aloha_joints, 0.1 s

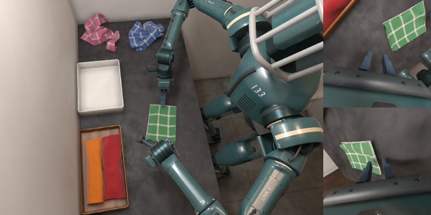R joints 66 60 -93 121 80 -46 68, 366 -123 33, 7 53 -85, -14 -83 -53, 30. L joints 89 46 -98 108 -84 73 6, 425 142 106, -5 -21 -98, -81 -56 16, 29. Torso joints 322. Camera 511 372 1063, -12 -40 -91, -99 15 6
[1.557, 0.807, -1.706, 1.884, -1.474, 1.272, 0.097, 0.26, 1.155, 1.042, -1.619, 2.113, 1.398, -0.811, 1.179, 0.28, 0.322]

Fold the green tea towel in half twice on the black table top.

[1.557, 0.807, -1.706, 1.884, -1.474, 1.272, 0.097, 0.26, 1.113, 1.060, -1.609, 2.092, 1.450, -0.725, 1.091, 0.28, 0.322]
